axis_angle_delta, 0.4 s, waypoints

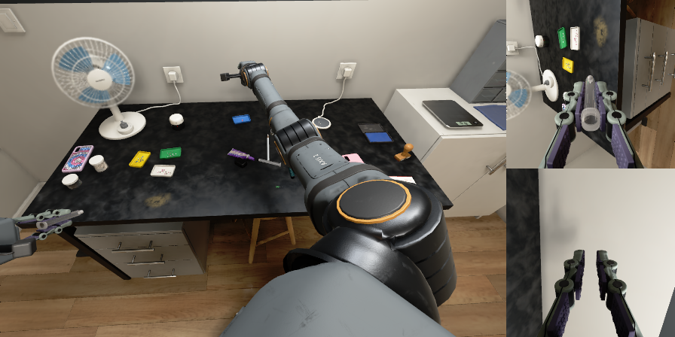R 735 -688 1019, 79 -52 -34, 28 -19 94, 15. L 605 48 964, 37 -66 -65, -47 47 -75, 14. Camera 108 -61 1420, 45 -50 -74, -74 -67 0

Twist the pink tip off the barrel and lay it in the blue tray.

right position: 0.0 0.1 4.0
left position: 0.0 0.0 4.1; gripper: 0.8
